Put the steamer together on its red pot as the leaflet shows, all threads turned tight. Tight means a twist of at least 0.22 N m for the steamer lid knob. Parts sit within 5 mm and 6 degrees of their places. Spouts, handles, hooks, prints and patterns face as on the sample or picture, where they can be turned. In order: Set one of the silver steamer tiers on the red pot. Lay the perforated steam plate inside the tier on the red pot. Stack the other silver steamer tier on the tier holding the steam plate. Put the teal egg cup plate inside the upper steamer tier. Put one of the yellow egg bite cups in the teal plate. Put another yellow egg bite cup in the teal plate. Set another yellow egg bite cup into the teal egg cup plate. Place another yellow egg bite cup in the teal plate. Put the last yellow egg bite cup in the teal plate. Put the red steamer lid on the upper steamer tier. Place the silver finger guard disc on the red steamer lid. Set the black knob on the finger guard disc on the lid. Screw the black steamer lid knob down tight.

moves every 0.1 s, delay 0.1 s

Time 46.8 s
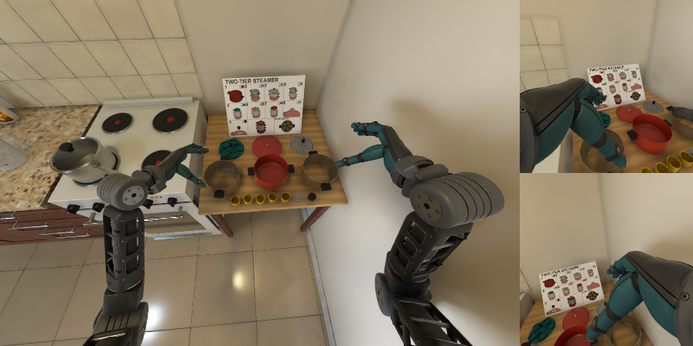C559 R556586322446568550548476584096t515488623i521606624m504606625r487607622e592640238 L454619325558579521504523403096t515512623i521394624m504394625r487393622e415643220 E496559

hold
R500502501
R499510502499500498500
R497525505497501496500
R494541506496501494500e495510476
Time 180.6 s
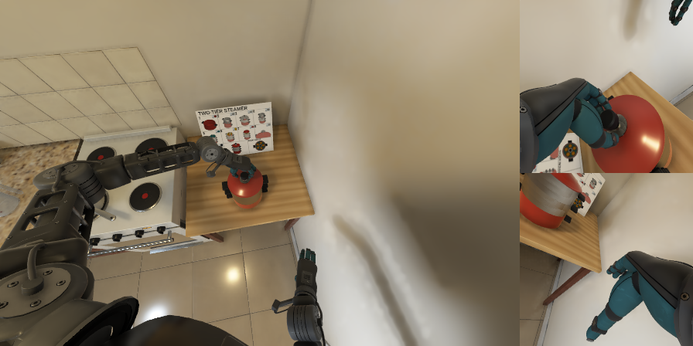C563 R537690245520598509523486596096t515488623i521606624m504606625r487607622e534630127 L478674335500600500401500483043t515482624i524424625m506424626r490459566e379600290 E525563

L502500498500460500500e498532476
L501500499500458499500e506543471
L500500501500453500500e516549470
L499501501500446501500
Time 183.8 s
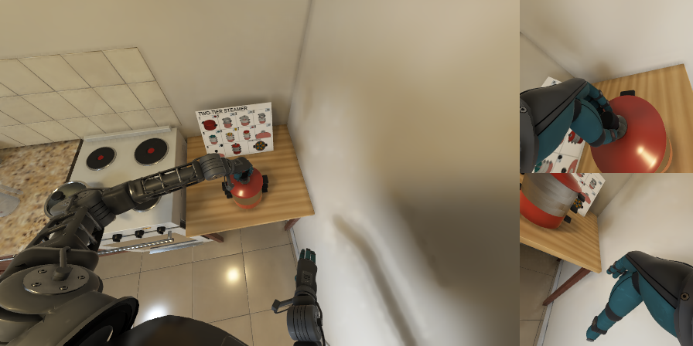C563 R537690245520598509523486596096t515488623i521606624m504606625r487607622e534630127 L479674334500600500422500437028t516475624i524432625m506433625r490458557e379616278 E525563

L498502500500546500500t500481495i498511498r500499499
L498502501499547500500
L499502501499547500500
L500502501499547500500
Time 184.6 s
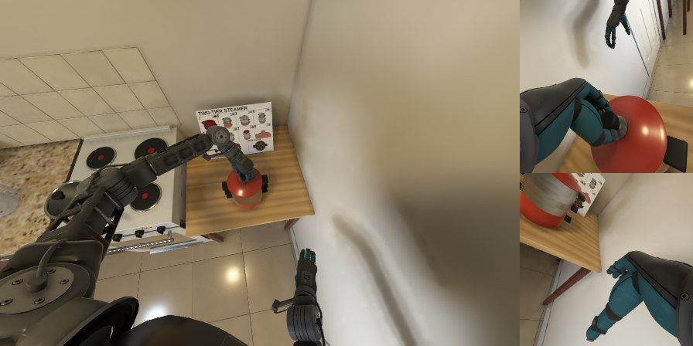C563 R537690245520598509523486596096t515488623i521606624m504606625r487607622e534630127 L479674335501600501415501553028t516476624i524432625m506433625r490457556e393612293 E525563

L501502500500548501500
L501501500500547501500
L501501499500547501500
L501501499500547501500
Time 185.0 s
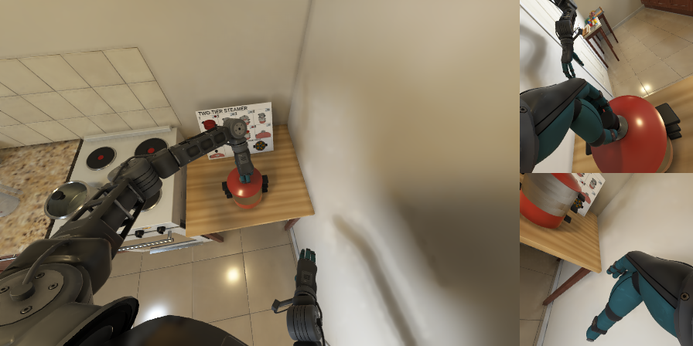C563 R537690245520598509523486596096t515488623i521606624m504606625r487607622e534630127 L479674335502600500475500597028t516476624i524432625m506433625r490457556e410611300 E525563

L501501498500547501500
L501501499500536501500
L501501499500518501500t499480495m500509497
hold
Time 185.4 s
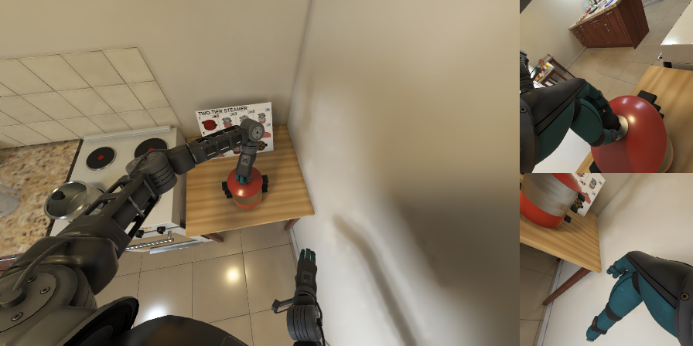C563 R537690245520598509523486596096t515488623i521606624m504606625r487607622e534630127 L479674334502600499530500595028t516476624i523432625m506434625r490457556e422609304 E525563

hold
L500500500500500500500i499509497
L500500500500498500500t500491498i500505499m500504499
L501500500500494500500t500501500i500499500m500499500e497496502
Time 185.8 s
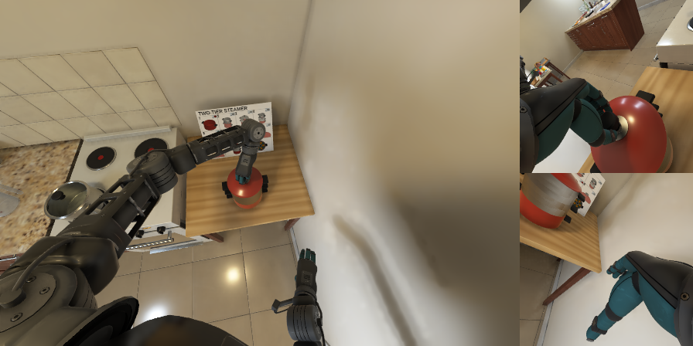C563 R537690245520598509523486596096t515488623i521606624m504606625r487607622e534630127 L479674334502600499531500595029t515476624i524432625m506433625r490457556e422608304 E525563

L501500501500485500500t500502500i500497500m500498500
L501500502500473500500t500504500i499496500m500496500e486499499
L500500501500459500500t501506500i499494500m500493500r500501503
L499499501500448500500t500503500i500495500r500502506
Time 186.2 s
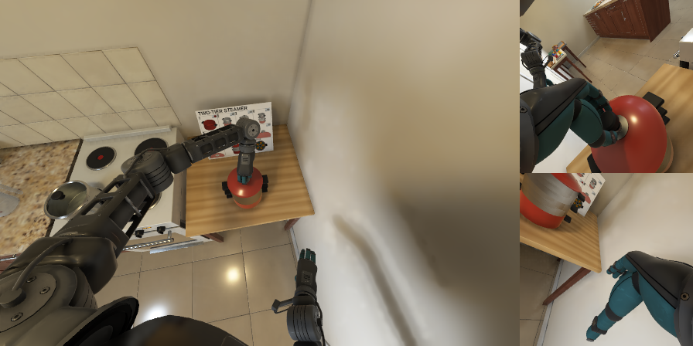C563 R537690245520598509523486596096t515488623i521606624m504606625r487607622e534630127 L479674335501600500503500600036t515480624i524428625m506430625r490457556e419608304 E525563

L498500500500443500500t500501500r500503507
L498499501499442500500i500499500r500501506
L498499501499442500500r500500504
L498499500500442500500
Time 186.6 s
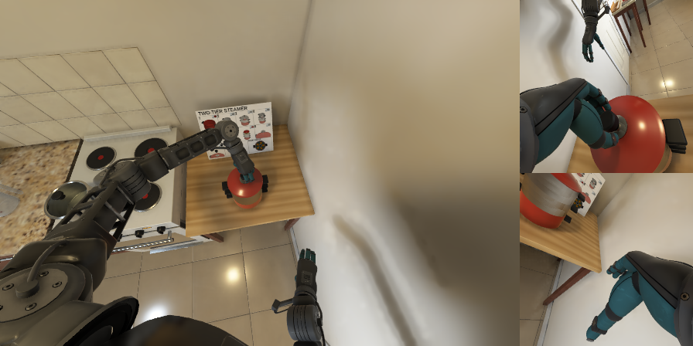C563 R537690245520598509523486596096t515488623i521606624m504606625r487607622e534630127 L479674335500600500430500571043t515482624i523424625m506424626r490460564e402611298 E525563

L499499499501445499500
L499499498501448499500r500500501
L500499498500451499500e472503475
L501499498500453499500e484519470
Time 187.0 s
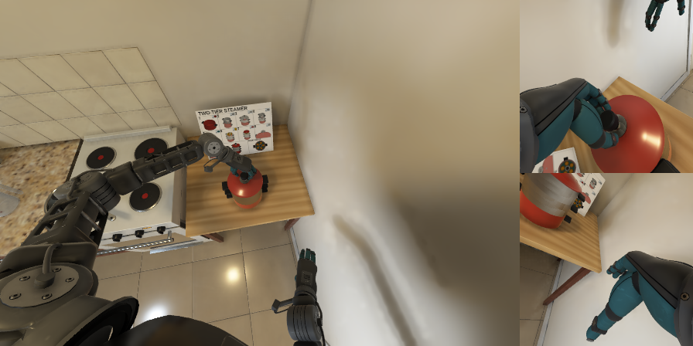C563 R537690245520598509523486596096t515488623i521606624m504606625r487607622e534630127 L478674335500600500400500501043t515482624i523424625m506424626r490460566e384610288 E525563

L502500497500453499500e496535463
L501500498500452500500e507542460
L499501499500449500500
L500500500501446501500
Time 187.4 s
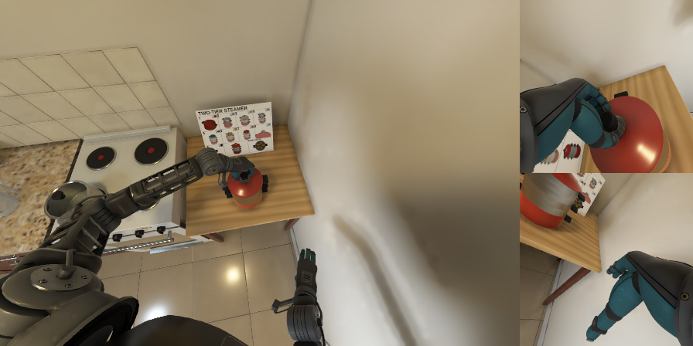C563 R537690245520598509523486596096t515488623i521606624m504606625r487607622e534630127 L478674334501600499421500438043t515482624i523424625m506424626r490460566e381621274 E525563

L500500500501443501500
L501500500500442500500
L501500500500441501500
L501500501500441501500
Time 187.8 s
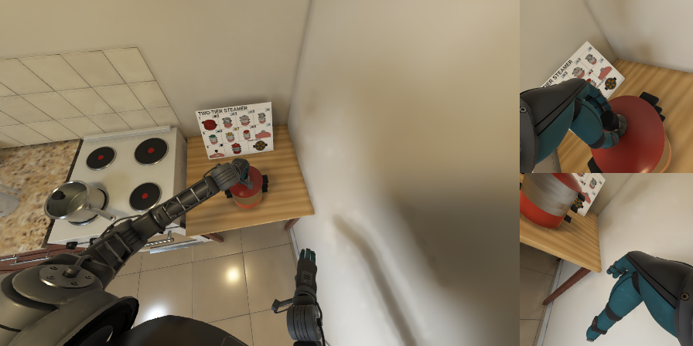C563 R537690245520598509523486596096t515488623i521606624m504606625r487607622e534630128 L478674334502600499490499400043t515482624i523424625m506424626r490460566e395637262 E525563

L502500501500444501500
L501500500500463502500
L501500499500484502500
L500500499
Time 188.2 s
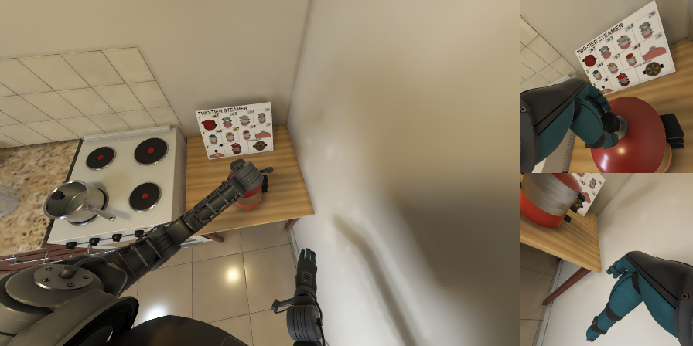C563 R537690245520597509523486596096t515488623i521606624m504606625r487607622e534630127 L478674335501600500552499414043t515482624i523424625m506424626r490460566e418645259 E525563

hold
hold
hold
Lt500495500i500505500m500506500
L500500500500501500500
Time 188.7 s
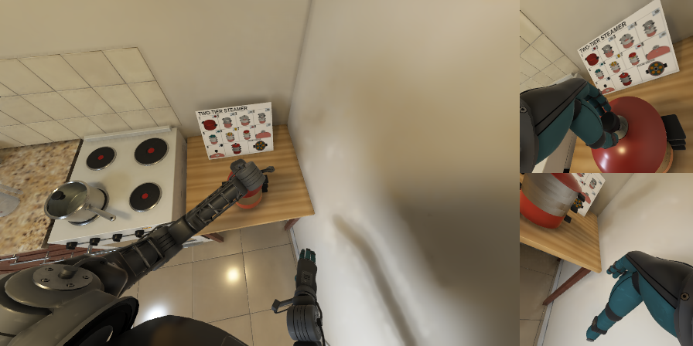C563 R537690245520598509523486596096t515488623i521606624m504606625r487607622e534630127 L478674334500600500553500415043t515482624i523424625m506424626r490460566e420645259 E525563

L500501500500502500500i500505500m500506500
L500501500500503500500t500497500i500505500m500506500
L500501500500504500500t500500501i500505500m500506500
L500501500500505500500t500498500i500501500m500502499
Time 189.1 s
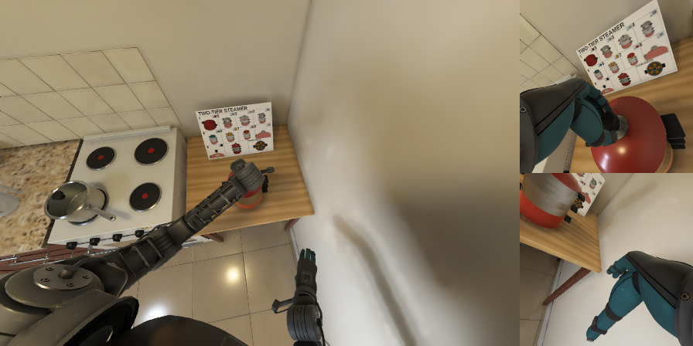C563 R537690245520598509523486596096t515488623i521606624m504606625r487607622e534630127 L478674335500600500551500414032t515478624i523430626m506431626r490460566e419645259 E525563

L500502500500510500500t501489498i500504499m500504498r500500498
L501502499499517500500t501480495i499507498m500507497r500500497
L500501499499526500500t501478494i499509497m500509496
L500501499500536500500t501478494i499511497m499511496r500500497
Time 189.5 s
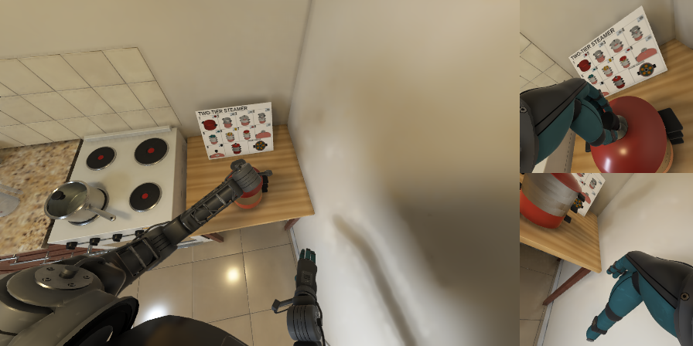C563 R537690245520598509523486596096t515488623i521606624m504606625r487607622e534630127 L478674335500600500538500407029t516476624i524431625m506433625r490460564e414645259 E525563

L499502499500543499500r500500497
L499502499500546499500
L499502499500547500500r500500497
L499502498500547500500
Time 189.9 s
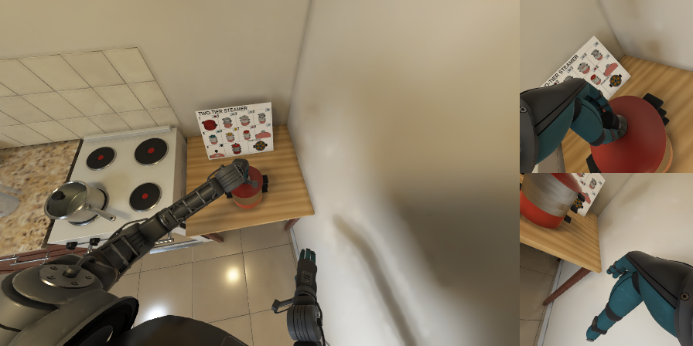C563 R537690245520598509523486596096t515488623i521606624m504606625r487607622e534630127 L479674335500600500481500402028t516475624i524431625m506433625r490460561e397639261 E525563

L498502499499547500500
L498502500499547500500t500479494i498512497r500499498
L498503500499546500500
L498502500499546500500
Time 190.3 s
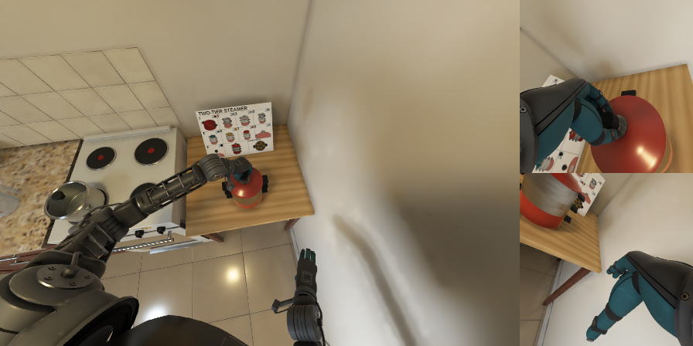C563 R537690245520598509523486596096t515488623i521606624m504606625r487607622e534630127 L478674334500600500424500435028t516475624i524431625m505433625r490459558e383626270 E525563

L498502501499546500500r500499499
L499502502500547500500
L500502501500547500500
L500502501499547500500
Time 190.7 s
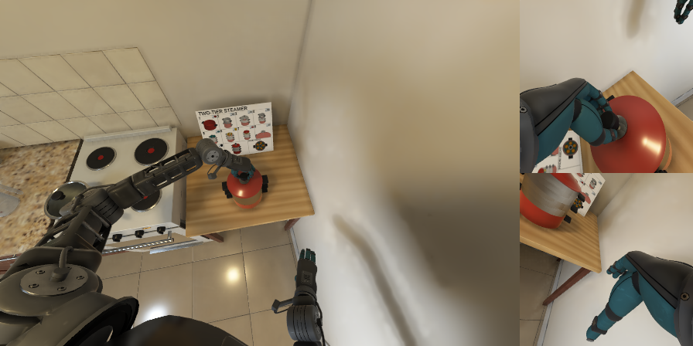C563 R537690245520598509523486596096t515488623i521606624m504606625r487607622e534630127 L478674335500600500400500495028t516475624i523431625m505433625r490458557e384618281 E525563

L500502501499547500500
L500502501500547500500
L501502501500547500500
L501502501500547501500
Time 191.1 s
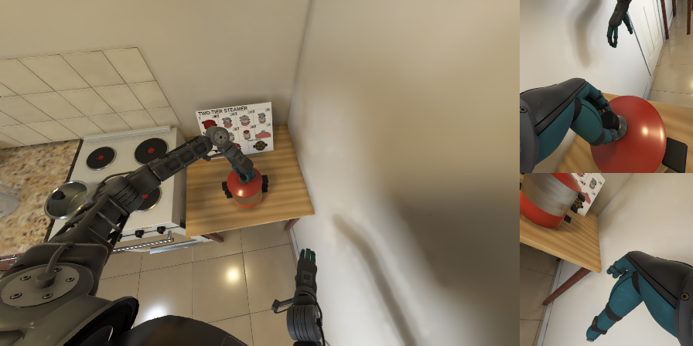C563 R537690245520598509523486596096t515488623i521606624m504606625r487607622e534630127 L478674335501600500414501551028t516475624i523431625m505433625r490458556e397618290 E525563

L501501501500547501500
L501501500500547501500
L501501500500547501500
L501501499500547501500
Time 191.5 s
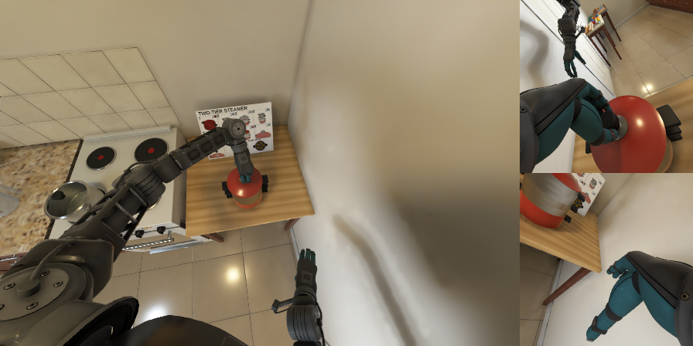C563 R537690245520598509523486596096t515488623i521606624m504606625r487607622e534630127 L479674335502600500472501596028t516475624i523431625m505433625r490458556e412615298 E525563

L501501499500545501500
L501501499500531501500t499479494m501510497r500499499
hold
hold
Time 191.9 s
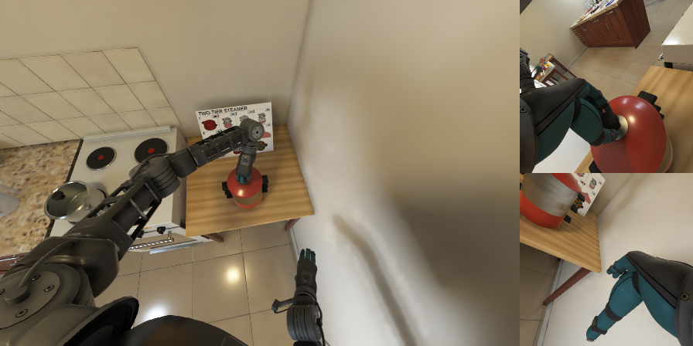C563 R537690245520598509523486596096t515488623i521606624m504606625r487607622e534630127 L479674334501600499529500596028t516475624i523432625m506433625r490457556e423612302 E525563

hold
L500500500500498500500t500488497i499506498m500506498
L500500500500495500500t500499500i500501500m500501500e497497501
L501500501500485500500t500502500i500498500m500498500e493499500
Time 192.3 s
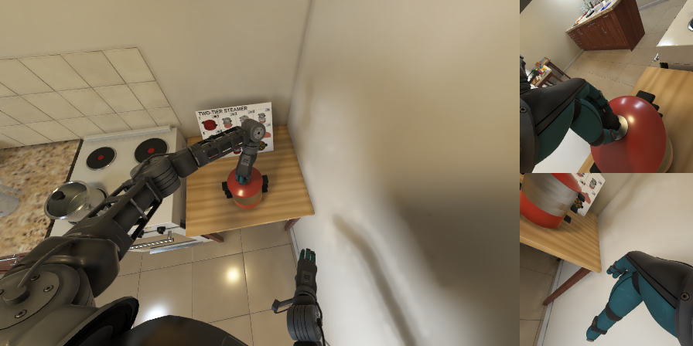C563 R537690245520598509523486596096t515488623i521606624m504606625r487607622e534630127 L479674334501600499530500595029t515476624i524432625m507433625r490457555e423612302 E525563

L501500502500473500500t501503500i500496500m500496500
L500500501500459500500t501505500i500493500m500493500r500501502
L499500501500448500500i500494500m500493500r500502506
L498500501500443500500i500497500m500496500r500503507
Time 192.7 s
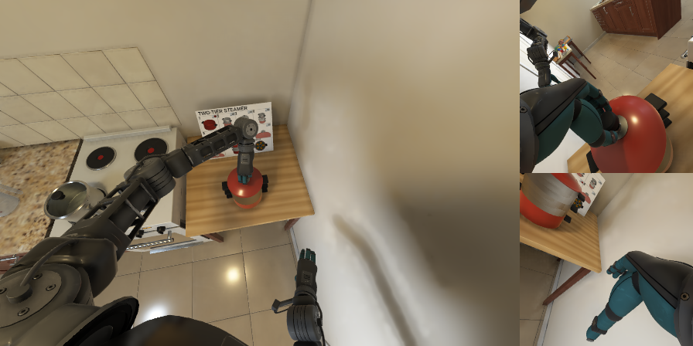C563 R537690245520598509523486596096t515488623i521606624m504606625r487607622e534630127 L479674335501600500494500600037t515479624i524427625m507428625r490457556e417613301 E525563

L498499500500442500500t500501500r500502506e451508478
L498499500500442500500i500501500r500501505
L498499500500442500500
L499500499500443499500
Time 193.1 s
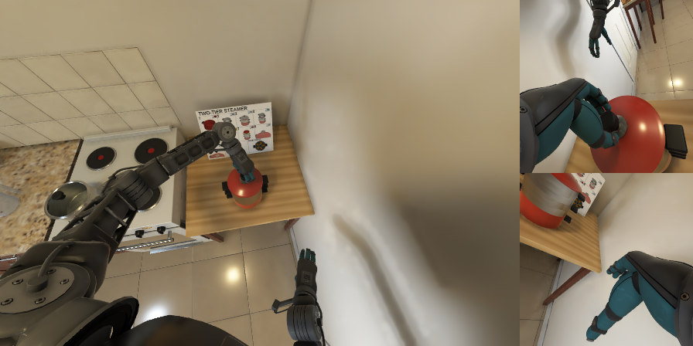C563 R537690245520598509523486596096t515488623i521606624m504606625r487607622e534630127 L479674335500600500423500564043t515482624i524424625m507424625r490460564e399617292 E525563

L500499498500444499500e461502471
L501499497500446499500e475515464
L502499497501447499500e494534454
L501501498501447500500e507540452
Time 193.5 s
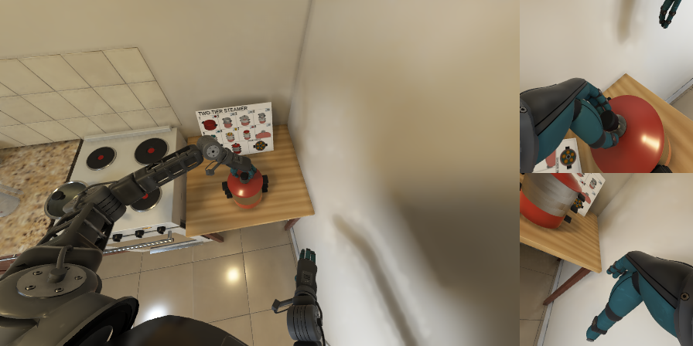C563 R537690245520598509523486596096t515488623i521606624m504606625r487607622e534630127 L478674335500600499401500489043t515482624i524425625m507424625r490460566e384619279 E525563

L499501499500447500500
L499500500501446500500e527535462
L501500499501444501500
L502500498500442501500
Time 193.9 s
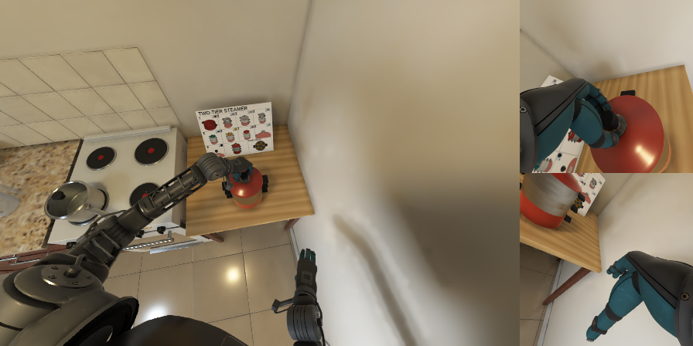C563 R537690245520598509523486596096t515488623i521606624m504606625r487607622e534630128 L478674334501600499436500423043t515482624i524425625m507424625r490460566e389634262 E525563

L501499500500441501500
L501499501501441501500e563520488
L502500501500441501500e557509505
L501499501500454501500e539501516
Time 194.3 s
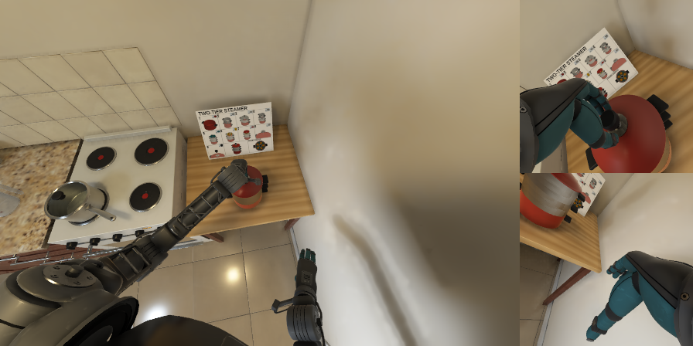C563 R537690245520598509523486596096t515488623i521606624m504606625r487607622e534630128 L478674334502600499514499401043t515482624i524425625m507424625r490460566e412646252 E525563

L501498501500476502500
hold
hold
hold
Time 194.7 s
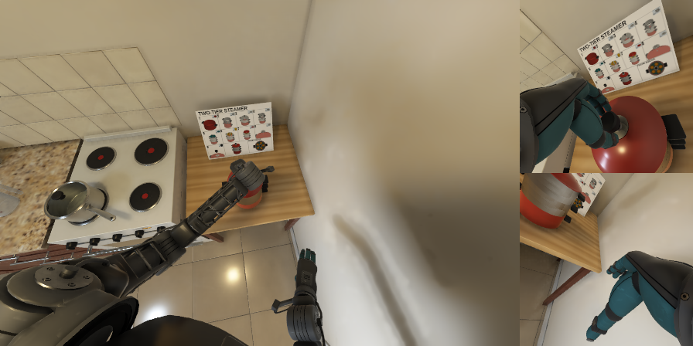C563 R537690245520598509523486596096t515488623i521606624m504606625r487607622e534630127 L478674334501600499553499415043t515482624i524425625m507424625r490460566e423646256 E525563

L500500500500501500500t500495500i500504500m500505500
L500501500
L500501500500502500500t500495500i500505500m500505500
L500501501500502500500t500496500i500504500m500506500
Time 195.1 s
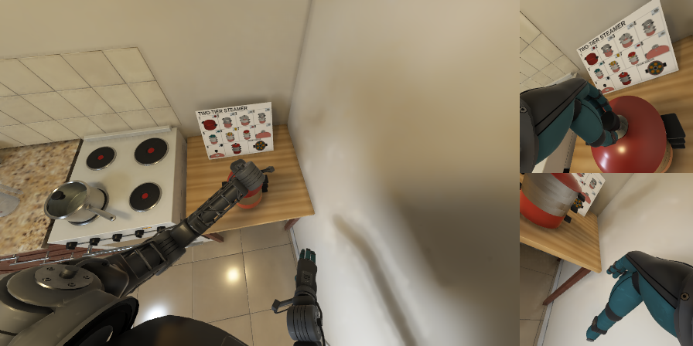C563 R537690245520598509523486596096t515488623i521606624m504606625r487607622e534630127 L478674334501600499552499415035t515478624i524428625m507428625r490460566e422646256 E525563

L500500501500504500500t500496500i500504500m500505500
L500501500500506500500t500501500i500499500m500506500
L501502500500511500500t500495499i500502500m500502499
L501502499500517500500t501486497i499506499m499505498r500499498
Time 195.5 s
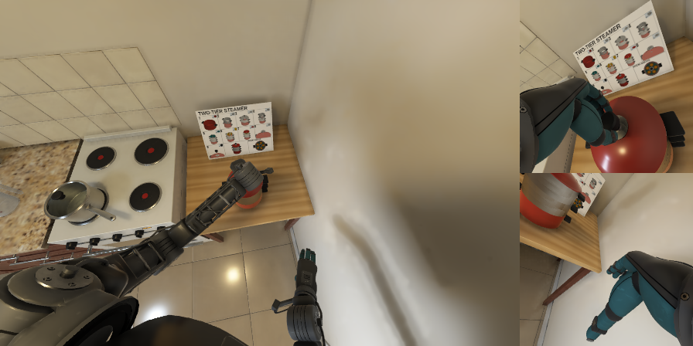C563 R537690245520598509523486596096t515488623i521606624m504606625r487607622e534630127 L478674335501600499546499411032t515478625i524430625m507433626r490460566e421646256 E525563

L500502498500527500500t501483496i499507498m499506497r500500497
L500502499500537500500t501482495i499507498m500507497r500500497
L499502499500544500500t500481495i499509498m500509497r500500497
L499501499500546500500t500480494i499510497r500500497
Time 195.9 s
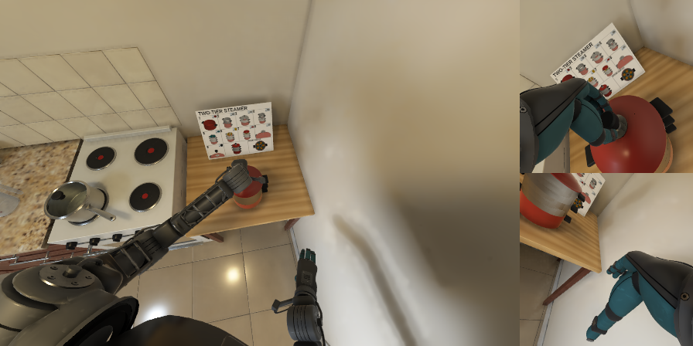C563 R537690245520598509523486596096t515488623i521606624m504606625r487607622e534630127 L479674334500600500505500400029t516475624i524431625m506432625r490460563e409644256 E525563

L499502499499547499500r500500497
L499502499499547499500m500510496r500499497
L499502499499547500500t500481495r500499497
L499502500500546500500
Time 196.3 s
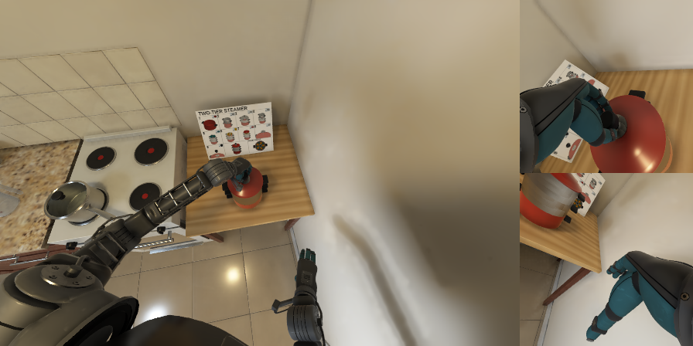C563 R537690245520598509523486596096t515488623i521606624m504606625r487607622e534630127 L478674334500600500442500419028t516474624i524431625m506432625r490459559e391635262 E525563

L499502501499546499500r500499498
L498502501499546500500
L498502501500547500500
L499502501500547500500
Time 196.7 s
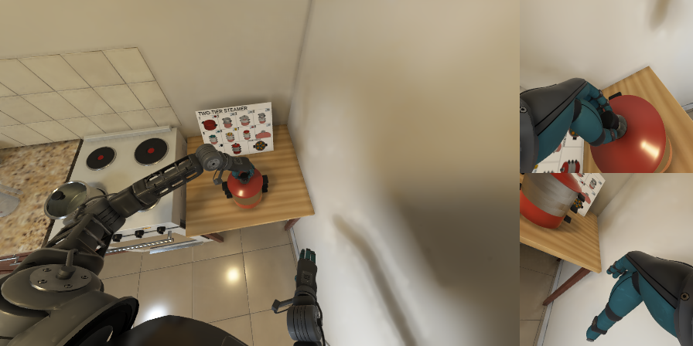C563 R537690245520598509523486596096t515488623i521606624m504606625r487607622e534630127 L478674334500600500404500471028t515475624i524431625m506432625r490458556e383623274 E525563

L499502501499547500500
L500503501499547500500
L500502501499547500500
L500502501500547500500
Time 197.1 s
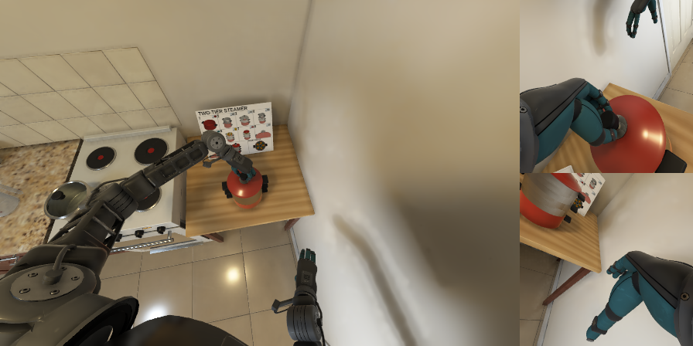C563 R537690245520598509523486596096t515488623i521606624m504606625r487607622e534630127 L478674335501600500407501537028t515475624i524431625m506432625r490458556e391620284 E525563

L501502501500547500500
L501502501500547501500
L501501500500547501500
L501501500500547501500
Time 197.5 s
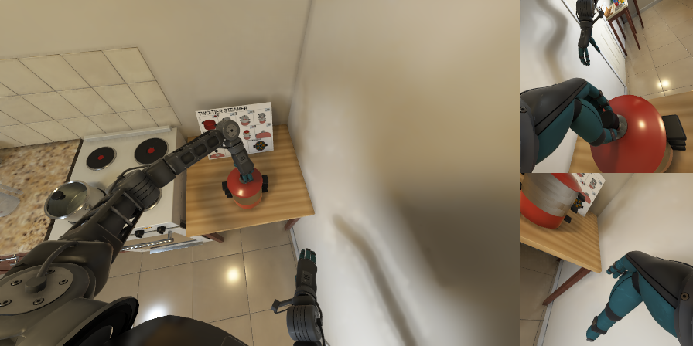C563 R537690245520598509523486596096t515488623i521606624m504606625r487607622e534630127 L479674335501600500450500587028t516475624i524431625m506432625r490458556e406618294 E525563

L501502499500547501500
L501501499500547501500
L500501498500544501500
L500501499500529501500
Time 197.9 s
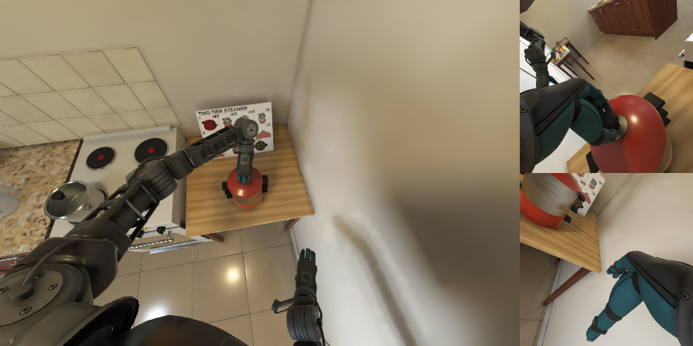C563 R537690245520598509523486596096t515488623i521606624m504606625r487607622e534630127 L479674335502600500514500599028t515475624i524431625m506432625r490458556e420614300 E525563

L500501499
hold
hold
L500501500500498500500t500490498i499505499m500505499
L500500501500495500500t499500500i500501500m500501500e497495503
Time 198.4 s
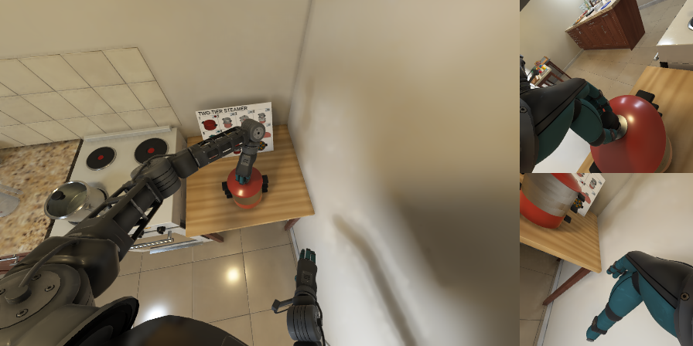C563 R537690245520598509523486596096t515488623i521606624m504606625r487607622e534630127 L479674335501600500530500595028t515475624i524431625m506432625r490458556e423612301 E525563

L501500501500485500500t500502500i500498500m500498500e491490505
L501501502500473500500t501504500i500496500m500496500e485491504
L500500502500458500500t501504500i500495500m500496500
L499500501499448500500
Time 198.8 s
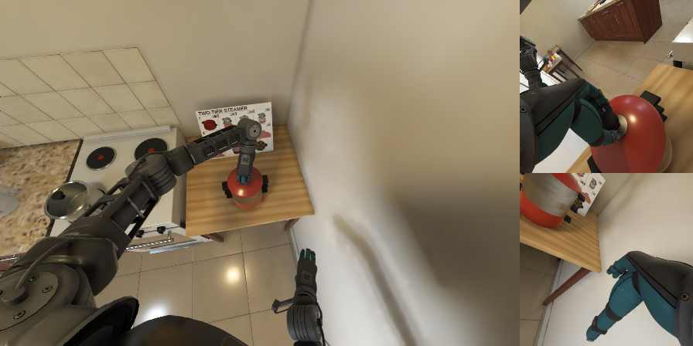C563 R537690245520598509523486596096t515488623i521606624m504606625r487607622e534630127 L479674335502600500516500599032t514477624i524429625m506430625r490458556e420610303 E525563

L498499500499443500500t500502500i500499500m500497500r500501502
L498499500499442500500r500501505
L498498500500442500500t500501500i499500500r500502506
L498499499500442500500r500501506
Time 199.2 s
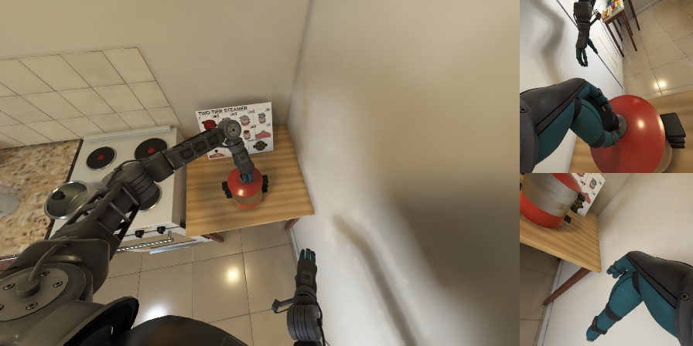C563 R537690245520598509523486596096t515488623i521606624m504606625r487607622e534630127 L479674335501600500437500578040t515481624i524426625m506426625r490459558e403613296 E525563

L498499499500445499500r500500505
L499499499500448499500r500500503
L500499498501450499500e472503475
L501499497501451499500e484520467
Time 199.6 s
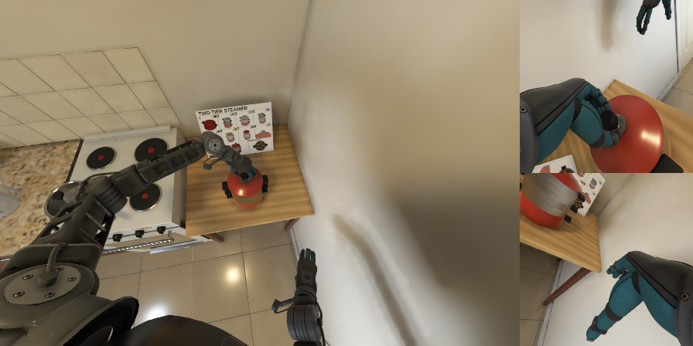C563 R537690245520598509523486596096t515488623i521606624m504606625r487607622e534630128 L478674335500600499400500510041t515481624i523425625m506425625r490460565e385613286 E525563

L501500497500451499500e499537459
L501500499500450500500e510540460
L500500500500449501500i500499500
L500500500500446501500
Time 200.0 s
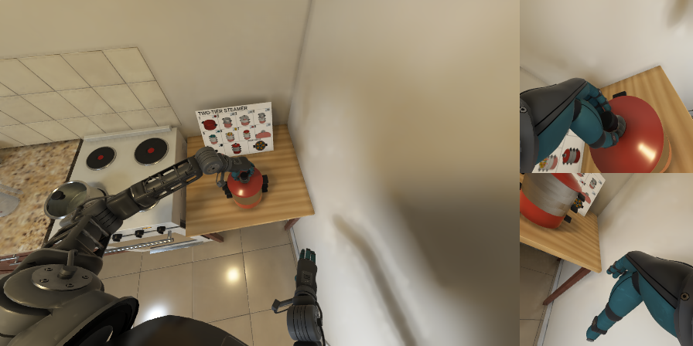C563 R537690245520598509523486596096t515488623i521606624m504606625r487607622e534630127 L478674334501600499418500443041t515481624i523425625m506425625r490460566e382624271 E525563

L500500500500443500500
L501500499501441500500
L501500500500441501500
L502500501500441502500
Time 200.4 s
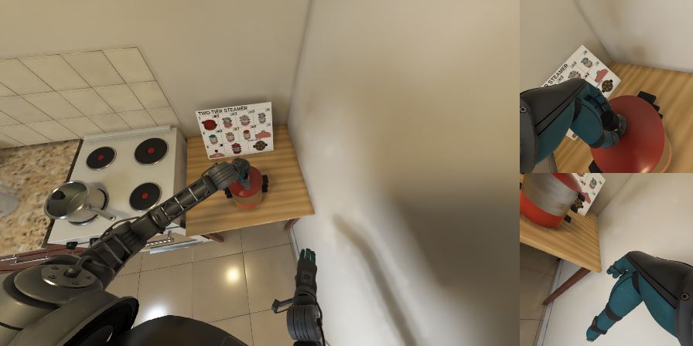C563 R537690245520598509523486596096t515488623i521606624m504606625r487607622e534630128 L478674334502600499483500401042t515481624i523425625m506425625r490460566e397639260 E525563

L501500501500445502500
L502500500500465501500
L501500499499486501500
hold
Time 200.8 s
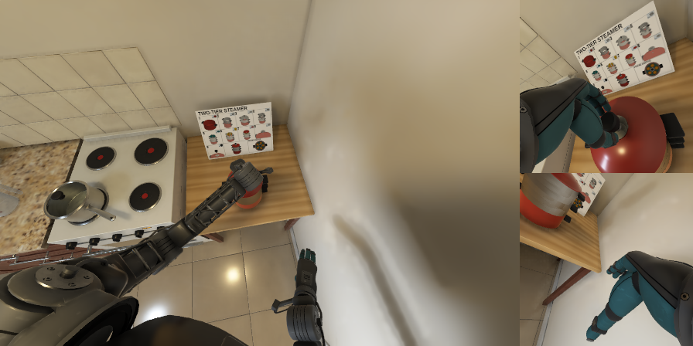C563 R537690245520597509523486596096t515488623i521606624m504606625r487607622e534630127 L479674335502600500551499414042t515481624i523424625m506425625r490460566e421646256 E525563

hold
hold
hold
L500500500500501500500t500495500i500504500m500505500
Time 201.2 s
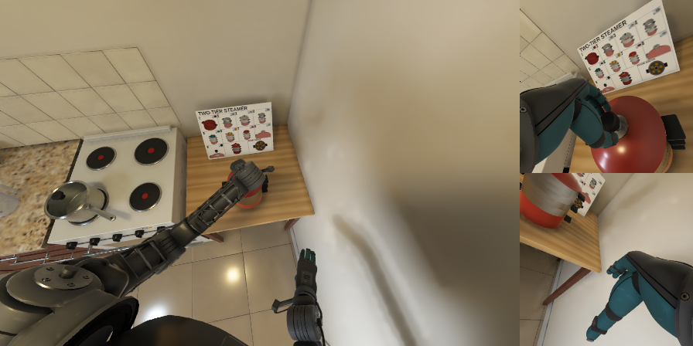C563 R537690245520598509523486596096t515488623i521606624m504606625r487607622e534630127 L478674335501600499554499416042t515481624i523424625m506425625r490460566e422646256 E525563

hold
L500501500500502500500m500505500
L500501501500502500500t500496500i500503500m500505500
L500501501500504500500t500501500i500503500m500505500
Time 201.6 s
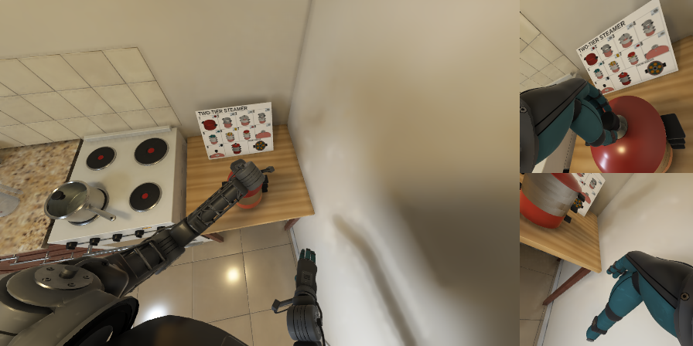C563 R537690245520598509523486596096t515488623i521606624m504606625r487607622e534630127 L478674335501600499552499414033t515477624i523428625m506430625r490460566e422646256 E525563

L500501500500506500500i500503501m500499500
L500501499500510500500i500503501m500499500
L501502499500517500500t500499500i500499500m500501500
L500502499500527500500t500491499i500503499m500506499
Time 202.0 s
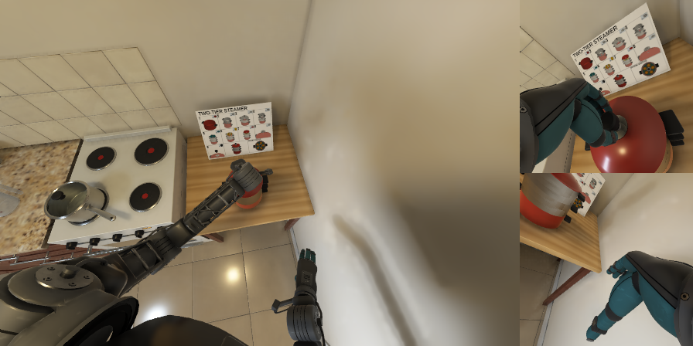C563 R537690245520598509523486596096t515488623i521606624m504606625r487607622e534630127 L478674335501600499542499409033t515478624i523430626m506431625r490460566e419646256 E525563

L499501499500537500500t501483496i499507498m500509497r500500497
L499501499500544500500t501481496i499509498m500509497
L499502499500546500500t501481495i499510497m500510496r500500497
L499502499500547499500i499511497m500511496r500500497
